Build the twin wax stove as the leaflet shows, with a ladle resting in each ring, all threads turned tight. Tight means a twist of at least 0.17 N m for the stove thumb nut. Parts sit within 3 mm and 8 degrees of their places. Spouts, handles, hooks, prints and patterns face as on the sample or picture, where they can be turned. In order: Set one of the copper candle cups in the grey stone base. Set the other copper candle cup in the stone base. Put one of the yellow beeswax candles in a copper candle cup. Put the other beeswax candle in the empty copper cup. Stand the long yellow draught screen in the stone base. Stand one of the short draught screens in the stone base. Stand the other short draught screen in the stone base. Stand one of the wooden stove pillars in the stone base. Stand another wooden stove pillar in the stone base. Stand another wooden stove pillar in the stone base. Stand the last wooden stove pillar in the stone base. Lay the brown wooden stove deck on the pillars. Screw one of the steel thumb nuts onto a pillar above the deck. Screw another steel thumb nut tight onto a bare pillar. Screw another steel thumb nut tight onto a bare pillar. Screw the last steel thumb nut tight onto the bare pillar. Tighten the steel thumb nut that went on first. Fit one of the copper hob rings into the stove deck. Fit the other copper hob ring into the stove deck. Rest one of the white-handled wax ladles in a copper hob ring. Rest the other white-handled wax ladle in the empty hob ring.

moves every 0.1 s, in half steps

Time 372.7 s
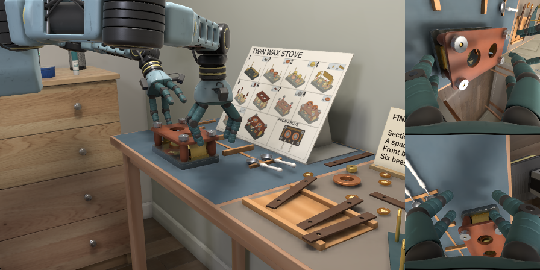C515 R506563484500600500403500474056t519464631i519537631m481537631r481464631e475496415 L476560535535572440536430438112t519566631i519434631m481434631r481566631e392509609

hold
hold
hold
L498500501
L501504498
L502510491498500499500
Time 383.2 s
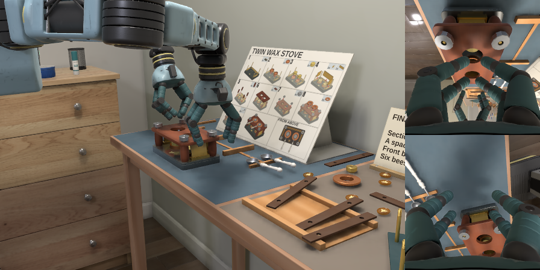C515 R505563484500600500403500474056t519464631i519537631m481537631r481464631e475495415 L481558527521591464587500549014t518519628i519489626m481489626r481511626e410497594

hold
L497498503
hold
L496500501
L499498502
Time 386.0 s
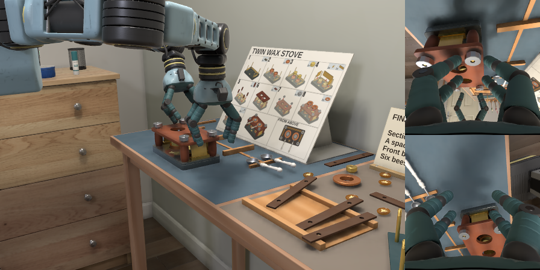C515 R505563484500600500403500474056t519464631i519537631m481537631r481464631e475495415 L486562536517588455593500536029t518523631i519477631m481477631r481523631e408504595

Lt500495500i500505500m500505500r500495500
Lt500495500i500504500m500505500r500495500
Lt500495500i500504500m500505500r500495500
Lt501500500i500499500m500505500r500495500
Lm500505500r500495500
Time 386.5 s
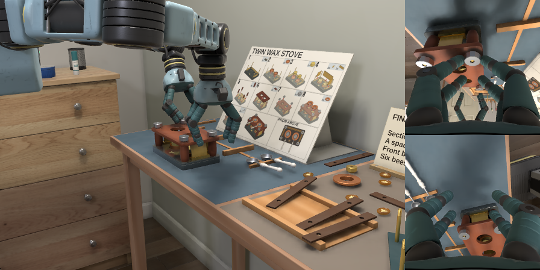C515 R505563484500600500403500474056t519464631i519537631m481537631r481464631e475495415 L486562536517588455593500536022t518518632i519481631m481484631r481516631e408504595

Lt500501499m500505500r500495500
Lm500505500r500495500
Lm500505500r500495500
Lm500505500r500495500
Lm500505500r500495500
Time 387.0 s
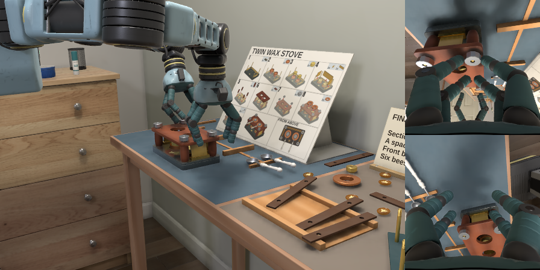C515 R505563484500600500403500474056t519464631i519537631m481537631r481464631e475495415 L486562536517588455593500536024t518520631i519480631m481490631r481509631e408504595

Lm500505500r500495500
Lt500499500i500502499m500501499r500498499
Lt500487495i500521492m500518489r500481489
Lt500476488i500536480m500533476r500467475
Lt500470483i500542471m500539466r500461466
Lm500538468
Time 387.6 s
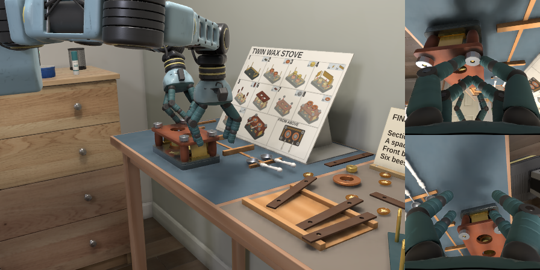C515 R505563484500600500403500474056t519464631i519537631m481537631r481464631e475495415 L486563536517588455593500536017t518517629i519483630m481495629r481505630e408504595

Lt500472485i500541471
Lm500537468
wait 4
L496496501
L495496503
hold
hold
hold
L498494501502500499500
L498492501504500501500
L499488498
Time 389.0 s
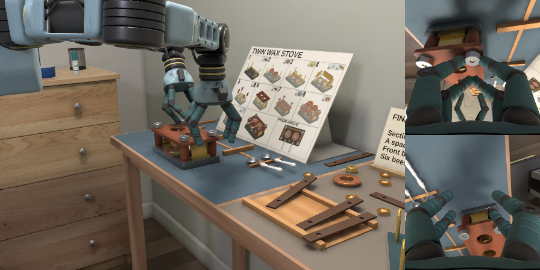C515 R505563484500600500403500474056t519464631i519537631m481537631r481464631e475495415 L486562536517588456593500536017t518516629i519483630m481495629r481505630e408504595

L499486496507500502500
L500482494507500502500
L498482494507500502500
L498482494507500502500
L499484496
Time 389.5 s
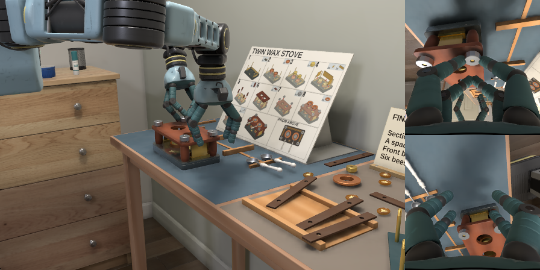C515 R505563484500600500403500474056t519464631i519537631m481537631r481464631e475495415 L486561536515590459593501536017t519516629i519483630m481495629r481505630e410502593

L499480498505500503500
L498482499
hold
L496490501
hold
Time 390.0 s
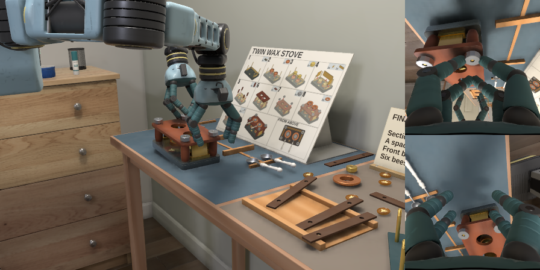C515 R505563484500600500403500474056t519464631i519537631m481537631r481464631e475495415 L487559535514591461593501536017t519516629i519483630m481495629r481505630e411500592

hold
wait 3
L496492501502498501500
L496490501
L496490499504500501500t500473486i500542470
hold
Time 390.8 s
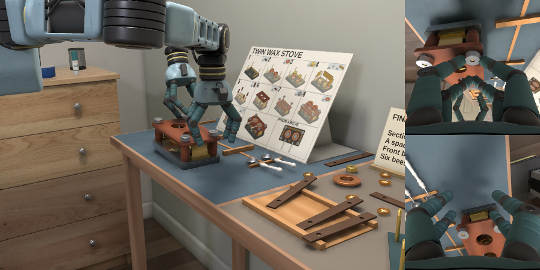C515 R505563484500600500403500474056t519464631i519537631m481537631r481464631e475495415 L487559535513591461593502536017t518516629i519483630m481495629r481505630e411500592

L496492501502500499500
hold
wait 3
L496490501502500499500
L496490501502500501500
hold
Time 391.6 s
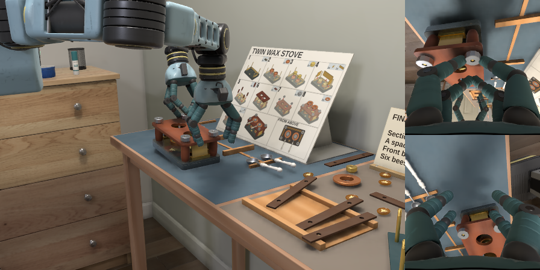C515 R505563484500600500403500474056t519464631i519537631m481537631r481464631e475495415 L487559535514592462593501536017t519517629i519483630m481495629r481505630e412500591

hold
L496492501502500499500
hold
hold
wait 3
L495494503
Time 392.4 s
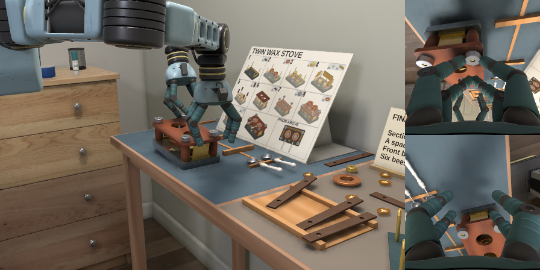C515 R505563484500600500403500474056t519464631i519537631m481537631r481464631e475495415 L487559534513592463593501536017t519517629i519483630m481495629r481505630e412499591

L495494503499500498500
Rt500494500i500506500m500506500r500494500 L493496506498500499500
R496490501t500482500i500517500m500518500r500482500 L493498506497500497500
R496484501500502500500t500471500i500529500m500529500r500471500 L491500506497500497500
R493476506500510506500t500477500 L491500506497500497500
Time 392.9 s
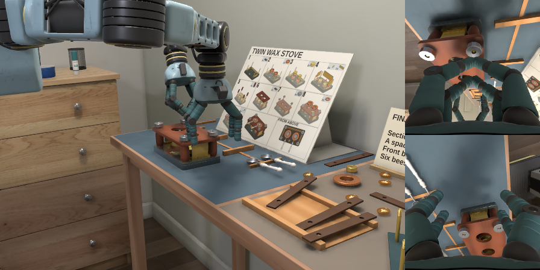C515 R505562484500600500403500475096t519442632i519555632m481555632r481445632e475495415 L487559535515591461593500536000t519507626i519497624m481495629r481505630e411500592

R492476510497522513500t500486499 L493512506495500497500t500482490i500526481m500539467r500461466
R492482517497532519500 L495516505493500498500
R494492516497532519500 Lt500505505i500492506m500501501r500499501
R495496512497522513500 Li500493506
R498498499500498500500 L496498501t500505505i500495505m500501501r500499501
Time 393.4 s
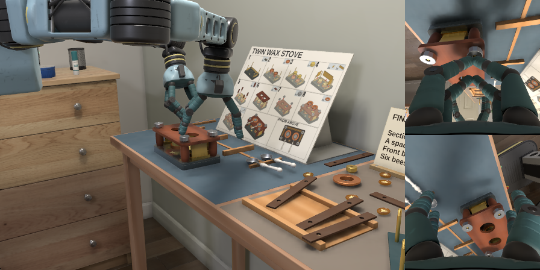C515 R504559487489599499401489492112t519434631i519566631m481566631r481434631e477495418 L486560536516589458593500536000t518507628i519494628m481494631r481506631e409502594

R499498496500492494500 Lt500502503i500498503
Lt500500502i500499502
L500504500t500499501i500501502
Lt500498501
Lt500498501i500502501
Lt500494498i500509496m500513494r500486494
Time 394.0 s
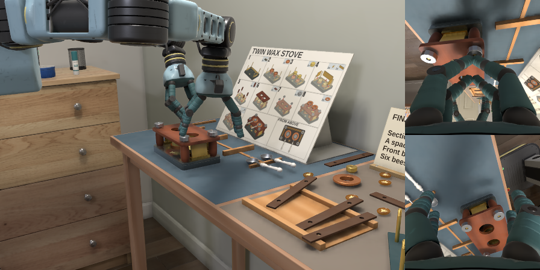C515 R504559486491600499401491489112t519434631i519566631m481566631r481434631e476495418 L486559536516589458593500536000t518506631i519493631m481493632r481507632e409502594

Lt500482490i500526484m500530481r500470481
Lt500473481i500539468m500541465r500459465
Lt500472479i500540466m500542462r500458462
Lt500473480
R502502499500494500500t500512500i500487500m500488500r500512500 L498502501t500479485i500534473m500536470r500463470
R507504496501484496500 L498494501t500504499i500507495m500509493r500491493
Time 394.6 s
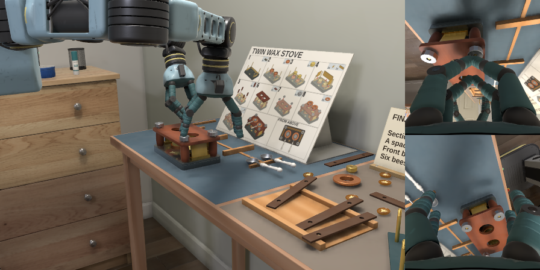C515 R504559486491600499401491487105t519440632i519561631m481562632r481439632e476495418 L486560536516589458593501536000t518504629i519495630m481496631r481505631e410502594

R514508490502472493500t500512500i500488500m500488500r500511500 L498482501t500534503i500469503m500469502r500531502
R519512487503462489500t500511500i500489500m500489500r500510500 L498464499t500541503i500454502m500455500r500544500
R521512484503460489500t500512500i500488500m500489500r500511500 L493458498501504496500t500539501m500456500r500543500
R519510487503462489500t500511500i500488500m500489500r500511500 L491460496499512488500
R514508490502470491500t500511500i500489500m500489500r500510500 L487468497498524476500m500487498r500513498
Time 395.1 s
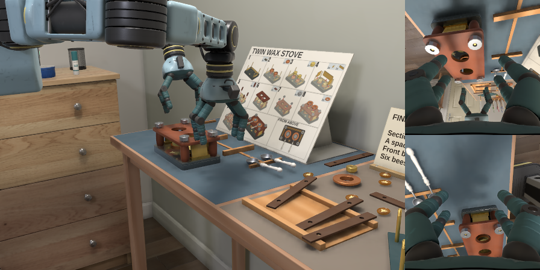C515 R509562483498600500407498463070t519458631i519544631m481545631r481455632e475495416 L486553535518589457594497533080t518548631i519452632m481452631r481547632e409499595

Rt500504500i500496500m500490500r500510500 L481474492497538464500
R502502499t500505500i500495500m500496500r500504500 L474478488496548453500
Rt500502500i500496500m500496500r500504500 L469478483494556446500
R498498501t500504499i500494499m500495499r500504499 L465480478494560437500
Rt500513498i500480497m500480497r500520497 L462482473493560434500
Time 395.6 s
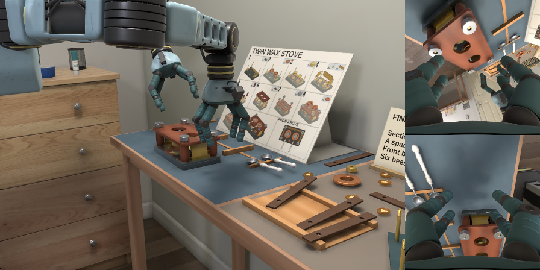C515 R510563483500600500409500458056t519464631i519537631m481537631r481463631e475496415 L481549532531578446593463498084t518550631i519450631m481449631r481550631e401502603

Rt500505499i500493499m500494499r500506499 L461484469494556431500
Rt500497500i500502500m500503500r500498500 L457488464494554429500
Ri500509501m500509501 L454492460495550425500
L452498457496546422500
L450502453498540420500
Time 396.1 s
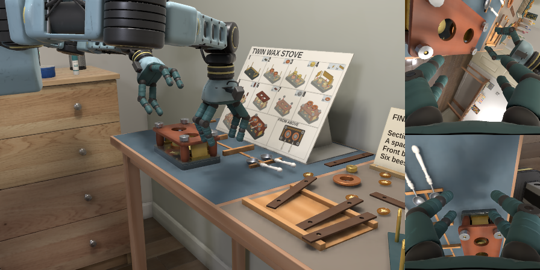C515 R510563483500600500409500458055t519464631i519535631m481535631r481465631e475496415 L474546525542559431560425473084t518550631i519450631m481449631r481550631e390512609

Rr500499500 L449508447499536418500
L452514442503530417500
L453520438506524414500
L456526435513516414500
L460532434518508412500
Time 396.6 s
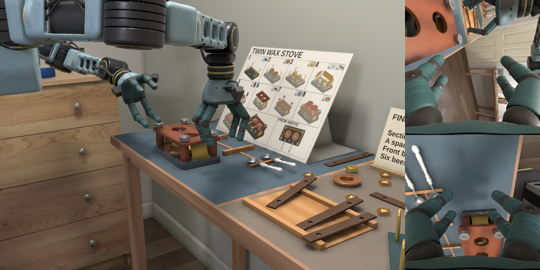C515 R510562483500600500409500458056t519463631i519536631m481536631r481464631e475496415 L464550511556529422494408461084t518550631i519450631m481449631r481550631e380525609

L464538435525502415500
L474542439532494417500
L484546446539488421500e415632388
L496550453547482426500e410620370
L506554461552478431500e414598359
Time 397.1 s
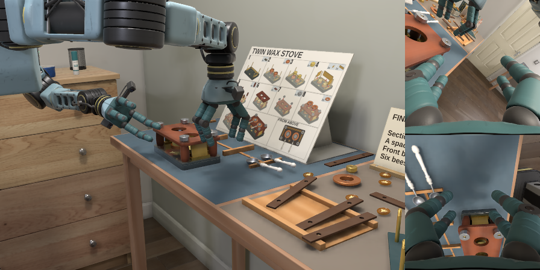C515 R510562483500600500409500458056t519463631i519536631m481536631r481464631e475496415 L461557500569512429453433442084t518550631i519450631m481449631r481550631e366551591

L514556467557474433500e421576355
L518554475557472440500e432556359
L522552480557472448500
L523544486549474458500
L520534491541478467500
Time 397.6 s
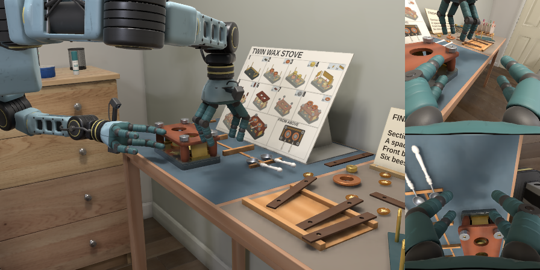C515 R510562483500600500409500458056t519463631i519536631m481536631r481464631e475496416 L466568495585503448449488415084t518550631i519450631m481449631r481550631e353563564

L515522496527484478500
L506512498515492488500
hold
hold
hold
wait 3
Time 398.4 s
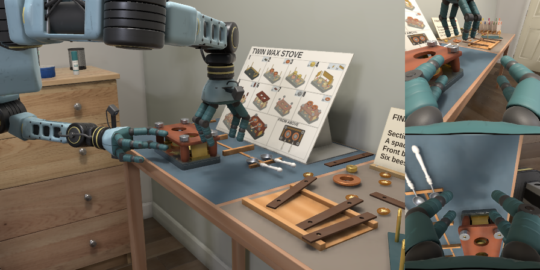C515 R510563483500600500409500458056t519463631i519536631m481536631r481464631e475496416 L467570494588502452452500412084t518550631i519450631m481449631r481550631e351563556

L500500500
hold
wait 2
L500496500
L502496499501502502500
L508496498501504502500
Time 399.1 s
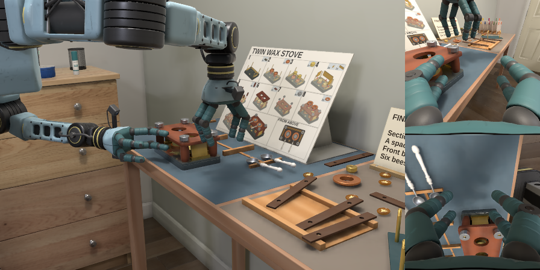C515 R510562483500600500409500458056t519463631i519536631m481536631r481464631e475496416 L468570494588502452452500412084t518550631i519450631m481449631r481550631e352563556

L512498499501506502500
L518498497500506500500
L522498498500506500500
L524496498
L522498496502504499500
